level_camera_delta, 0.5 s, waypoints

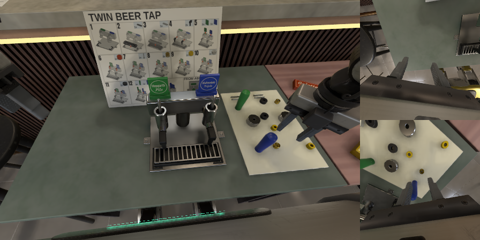R 297 333 196, -1 100 0, 79 1 -62, 40. L -302 218 179, 0 100 0, 97 0 -24, 59. Base. Head -6 55. Camera 428, 0 82 57, 100 0 0

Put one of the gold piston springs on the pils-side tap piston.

R508575499500503499500 L500500500 B500500500 E499500
